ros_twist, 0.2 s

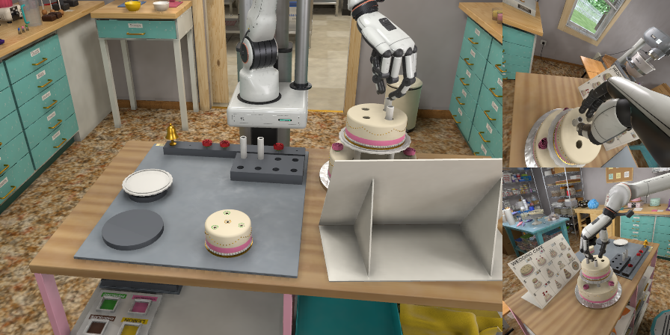R 581 391 260, 0 0 -100, 68 73 0, 22, tips 21 45 176, 34 88 178, 9 88 178, -14 57 94, -31 55 84. Base. Camera 1763 181 694, -86 -11 -50, -12 99 -2

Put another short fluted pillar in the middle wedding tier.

twist: {linear: {x: -0.004, y: -0.075, z: 0.122}, angular: {x: 0.00, y: 0.00, z: -0.09}}
gripper: {position: 0.028}
thumb: {thumb_x: -0.001, thumb_y: -0.019, thumb_z: 0.000}
index: {index_x: -0.005, index_y: 0.015, index_z: 0.000}
middle: {middle_x: 0.000, middle_y: 0.018, middle_z: 0.000}
ring: {ring_x: 0.000, ring_y: 0.000, ring_z: 0.000}
little: {little_x: 0.000, little_y: 0.000, little_z: 0.000}
cmd_vel: {linear: {x: 0.000, y: 0.000}, angular: {z: 0.00}}
